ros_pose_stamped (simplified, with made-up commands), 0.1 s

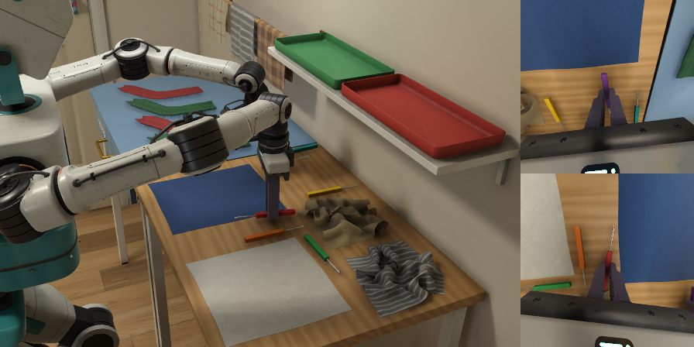R 563 -112 805, 1 1 -100, 22 98 1, 10. L 672 91 812, 31 2 -95, -7 100 0, 10. Base. Camera 96 -1138 1554, 34 80 -50, 92 -39 0
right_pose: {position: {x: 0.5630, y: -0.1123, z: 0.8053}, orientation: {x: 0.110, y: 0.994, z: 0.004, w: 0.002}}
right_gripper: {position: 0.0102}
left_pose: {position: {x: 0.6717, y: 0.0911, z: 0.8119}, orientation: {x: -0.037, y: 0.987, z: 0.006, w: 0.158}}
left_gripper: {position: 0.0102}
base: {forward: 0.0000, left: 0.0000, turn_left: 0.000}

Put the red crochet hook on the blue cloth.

right_pose: {position: {x: 0.5621, y: -0.1085, z: 0.8169}, orientation: {x: 0.156, y: 0.988, z: 0.004, w: 0.002}}
right_gripper: {position: 0.0072}
left_pose: {position: {x: 0.6653, y: 0.1015, z: 0.8263}, orientation: {x: -0.051, y: 0.986, z: 0.006, w: 0.157}}
left_gripper: {position: 0.0072}
base: {forward: -0.0001, left: 0.0000, turn_left: 0.000}
